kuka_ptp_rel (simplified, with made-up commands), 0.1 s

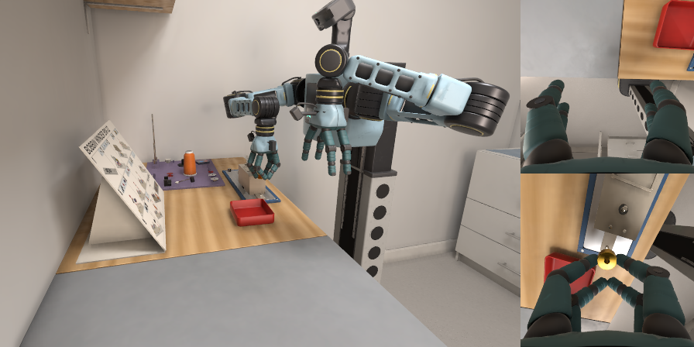R joints 79 10 -86 109 -100 96 82, 325 46 96, 0 -2 -100, -96 -29 0, 19, tips 18 -18 131, 19 18 131, -19 8 128, -19 -7 127. L joints 97 103 -75 138 -75 106 -54, 285 362 219, 0 0 -100, 0 -100 0, 112, tips 19 66 131, 19 -66 131, -19 -66 131, -19 66 131. Torso joints 679. Base. Camera 658 1001 406, -30 -91 -29, -95 31 2

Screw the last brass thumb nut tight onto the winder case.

R: PTP_REL {A1 -0.80, A2 0.00, A3 -1.07, A4 -0.59, A5 -1.06, A6 -0.99, A7 -0.08}
R: GRIP(4.1)
R: SET_thumb({thumb_x 0.0, thumb_y 1.3, thumb_z -0.3})
R: SET_index({index_x 0.0, index_y -2.1, index_z 0.0})
R: SET_middle({middle_x 0.0, middle_y -1.1, middle_z -0.4})
R: SET_ring({ring_x 0.0, ring_y 1.7, ring_z -0.3})
L: PTP_REL {A1 0.00, A2 0.06, A3 -0.02, A4 -0.01, A5 -0.01, A6 -0.02, A7 -0.07}
